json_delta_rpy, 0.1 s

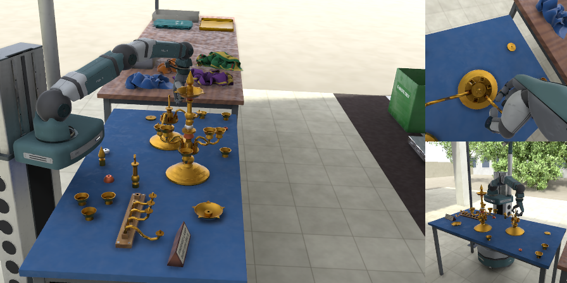R 284 590 188, 34 -53 -77, -49 60 -63, 8, tips 17 31 106, 18 64 108, 6 43 74. Base. Camera 1007 -1254 931, -26 87 -42, 95 31 4

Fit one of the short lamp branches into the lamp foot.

{"arm": {"position": {"x": -6.4, "y": -6.1, "z": 21.6}, "rotation": {"roll": -0.6, "pitch": 0.4, "yaw": -0.4}, "grip": 0.10, "thumb": {"thumb_x": 0.0, "thumb_y": -1.9, "thumb_z": 0.0}, "index": {"index_x": 0.0, "index_y": 1.4, "index_z": 0.0}}}
